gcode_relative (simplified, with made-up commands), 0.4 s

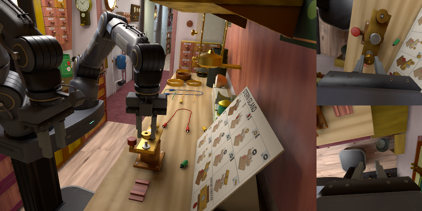R 372 -315 155, -1 0 -100, 6 -100 0, 33. L 532 -130 137, 0 0 -100, 94 34 0, 28. Base. Camera 750 -629 453, -32 87 -38, 93 36 4

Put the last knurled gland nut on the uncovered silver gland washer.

T2 G91 G1 X0.8 Y-0.5 Z-7.5 A0.0 B0.0 C0.0 S20.3
